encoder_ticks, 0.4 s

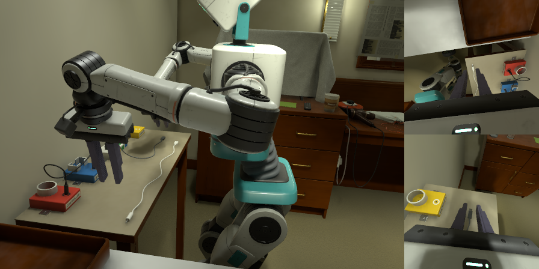R joints 96 33 -120 112 -104 108 -11, 391 -322 77, -1 -71 -71, -100 1 0, 28. L joints 86 95 -75 110 -69 95 -74, 332 414 188, -1 -30 -95, 100 -3 0, 26. Torso joints 333. Base. Camera 62 1032 527, 10 -94 -34, -99 -12 5
3139,2428,685,3317,867,3275,1929,28,3022,3127,1190,3297,1264,3128,1205,26,333,0,0,2048

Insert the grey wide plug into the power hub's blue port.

3130,2401,638,3297,861,3225,1947,28,3018,3128,1184,3299,1261,3119,1202,26,338,0,0,2048
